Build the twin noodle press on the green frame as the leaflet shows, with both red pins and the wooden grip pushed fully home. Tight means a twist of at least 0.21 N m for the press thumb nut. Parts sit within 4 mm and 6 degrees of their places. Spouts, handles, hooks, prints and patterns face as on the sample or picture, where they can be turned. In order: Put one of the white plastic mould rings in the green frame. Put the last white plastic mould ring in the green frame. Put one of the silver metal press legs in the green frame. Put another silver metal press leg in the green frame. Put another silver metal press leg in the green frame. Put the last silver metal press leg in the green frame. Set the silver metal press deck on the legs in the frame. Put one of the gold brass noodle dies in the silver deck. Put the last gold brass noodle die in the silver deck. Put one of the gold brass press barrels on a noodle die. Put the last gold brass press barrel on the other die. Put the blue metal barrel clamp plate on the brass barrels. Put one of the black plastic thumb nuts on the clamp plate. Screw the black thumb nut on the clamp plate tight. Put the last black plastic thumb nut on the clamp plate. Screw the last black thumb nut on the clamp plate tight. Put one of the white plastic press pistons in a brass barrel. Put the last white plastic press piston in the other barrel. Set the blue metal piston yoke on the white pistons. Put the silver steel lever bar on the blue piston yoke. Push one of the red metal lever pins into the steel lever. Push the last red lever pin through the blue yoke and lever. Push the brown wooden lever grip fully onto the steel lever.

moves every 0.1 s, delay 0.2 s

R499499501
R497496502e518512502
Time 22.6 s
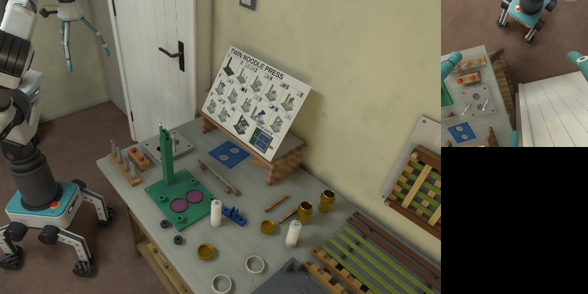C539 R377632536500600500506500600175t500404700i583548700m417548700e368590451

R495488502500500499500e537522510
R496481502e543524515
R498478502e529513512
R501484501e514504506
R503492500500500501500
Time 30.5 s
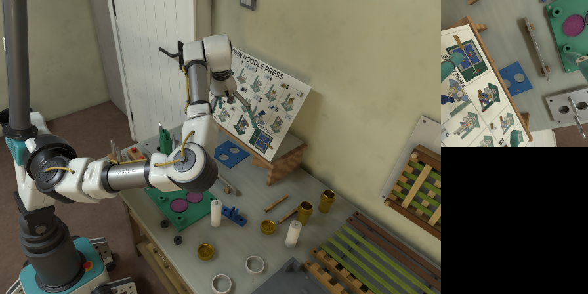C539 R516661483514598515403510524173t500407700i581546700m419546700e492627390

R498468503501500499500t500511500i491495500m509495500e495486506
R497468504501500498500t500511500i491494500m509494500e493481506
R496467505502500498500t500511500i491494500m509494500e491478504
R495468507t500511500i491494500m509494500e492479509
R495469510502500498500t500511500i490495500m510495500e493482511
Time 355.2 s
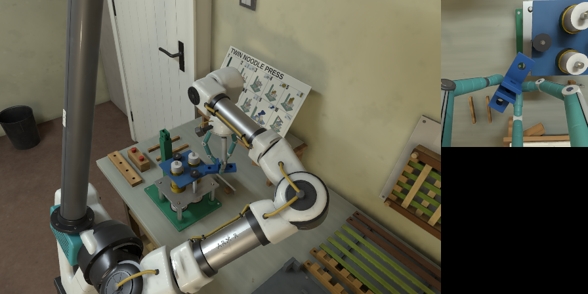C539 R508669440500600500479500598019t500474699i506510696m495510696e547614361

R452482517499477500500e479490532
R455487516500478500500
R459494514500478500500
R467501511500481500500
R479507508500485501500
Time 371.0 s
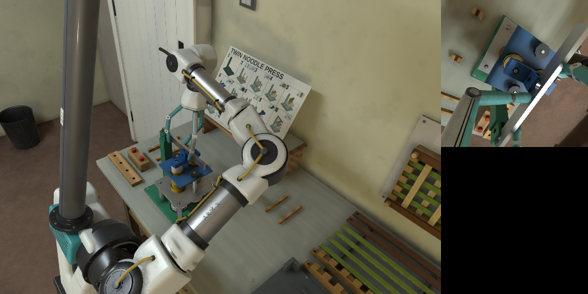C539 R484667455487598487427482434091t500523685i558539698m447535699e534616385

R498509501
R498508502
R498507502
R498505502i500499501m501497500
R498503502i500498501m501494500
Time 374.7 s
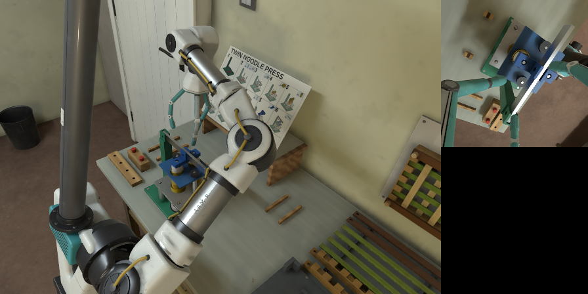C539 R487654464489599489427484434082t500478700i555532699m451528700e523607388

R502495506501500499500i489494500m510494500
R500498502i490494500m510494500
Ri490494500m511494500
Ri490494500m511494500
Ri490494500m511494500
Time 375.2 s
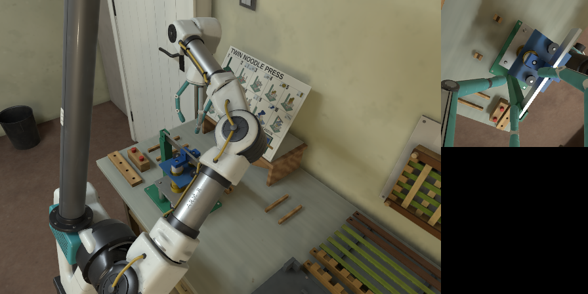C539 R489652467490599490427486433058t500478700i540523699m466519700e520604389

Ri490494500m510495500
Ri490494500m505497500 B497503498
Rt500501500i499500500 B493508495
Rt500508498i493496498m509494497 B489514492
Rt500499500i498498500m501499500 B485520489
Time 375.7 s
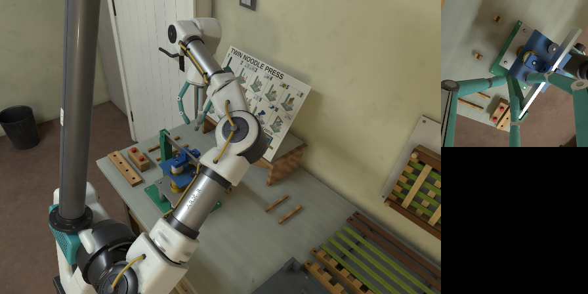C539 R489652467490599490426486434035t500478700i524514699m480512700e519604389

Ri497498501 B481525486
Rt500497501i501500501m498502501 B477530482
Rt500499500i498499500m499501500 B474534480
B471538477
Ri498499500 B468542475
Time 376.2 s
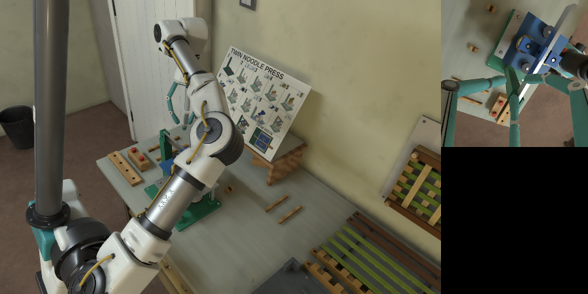C539 R477652466490599491422486438031t500479700i521512699m482510699e501604387

Rm499500500 B465546473
B462549471
B460551470
B459553469
B458555467
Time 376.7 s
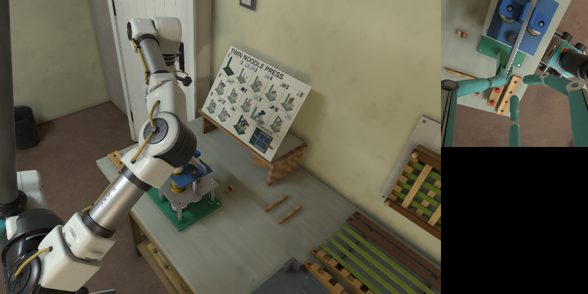C539 R457652466489599492416486447031t500478699i519511699m481511699e474604385

B457557466
B457558467
B457558467
B457557467
B458555467
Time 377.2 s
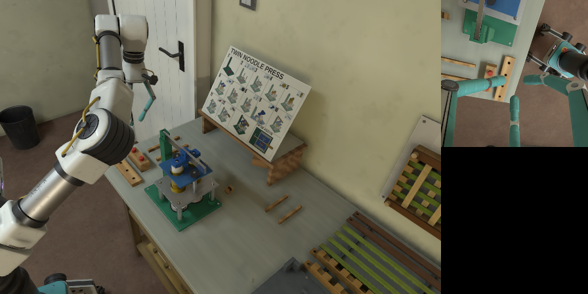C539 R434652470488599493410486458031t500478699i519511699m481511699e440604387

B460553468
B461551470
B462549471
B465546473
B468542475
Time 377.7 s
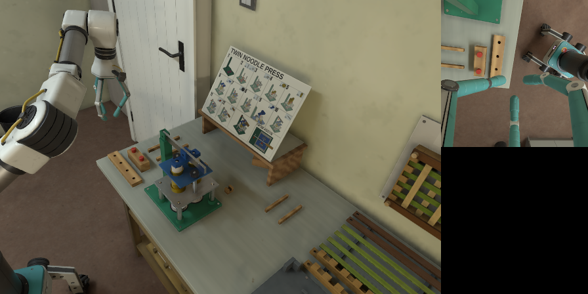C539 R412652475487599495406486469031t500478699i519511699m481511699e409604391

B471538478
B474534480
B477529483
B481524486
B485519489
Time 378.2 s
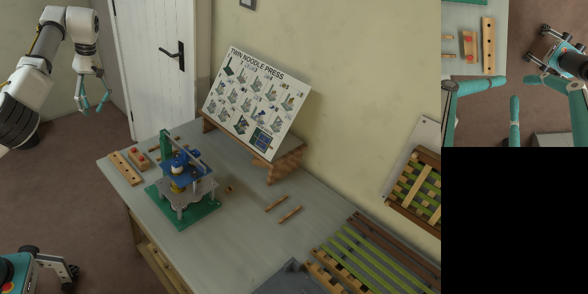C539 R399652480487599496404486476031t500478699i519511699m481511699e390604396

B490514492
B494508495
hold
hold
hold
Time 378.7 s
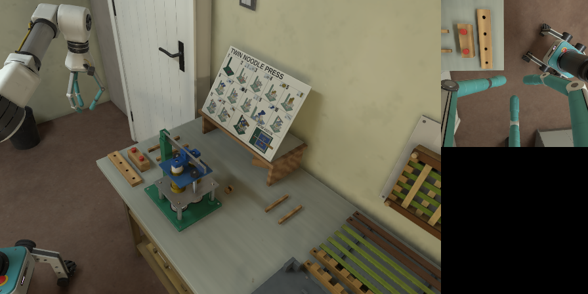C539 R393652483487599496403486479031t500478699i519511699m481511699e381604399

hold
hold
hold
R499500501
R503507504500500499500
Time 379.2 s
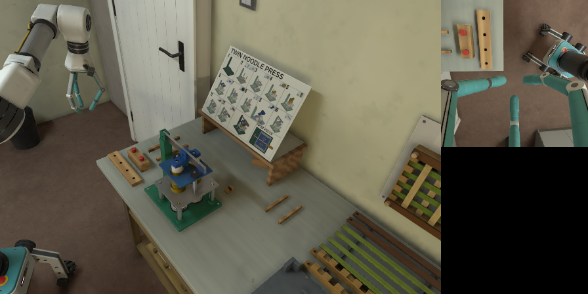C539 R393652482487599496403486479031t500478699i519511699m481511699e381604399

R509516508
R517529514500500498500
R525540519501500497500e510522514
R529548522501500496500e510525517
R531551523501500496500e509527520
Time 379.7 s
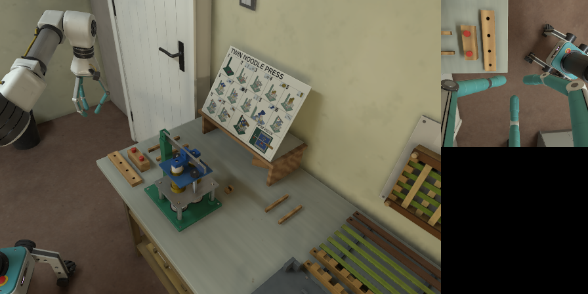C539 R398660486488599496403488479031t500478699i519511699m481511699e383609402

R531552524501500495500
R531553524501500495500
R530553523502500495500
R529554522502500495500e506532522
R527555520502500495500
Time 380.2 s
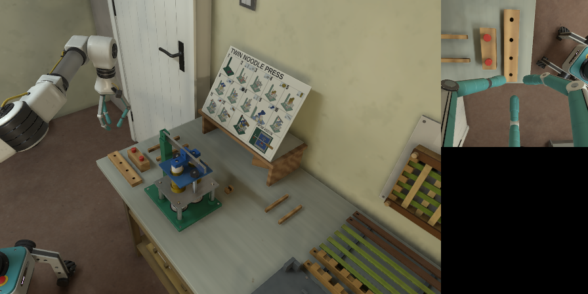C539 R412682496494600498402493479031t500478699i519511699m481511699e386621411

R524553518501500495500
R517545513501500496500
R511534508501500497500
R504520504
R501509502
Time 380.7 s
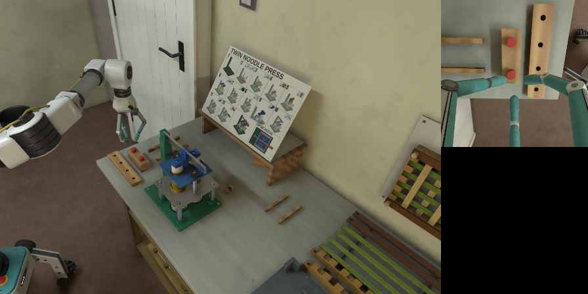C539 R421702503499600500402498479031t500478699i519511699m481511699e387631417

hold
hold
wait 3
R498499499
hold
R499499499
